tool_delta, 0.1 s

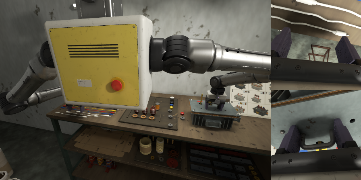R 472 444 744, 2 100 7, -96 0 26, 69. L -464 513 885, 0 100 0, 98 0 -22, 94. Base. Camera 573, -1 38 92, 100 4 0

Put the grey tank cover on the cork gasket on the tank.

R498499500500498500490 L501501500500500500500 B500500500
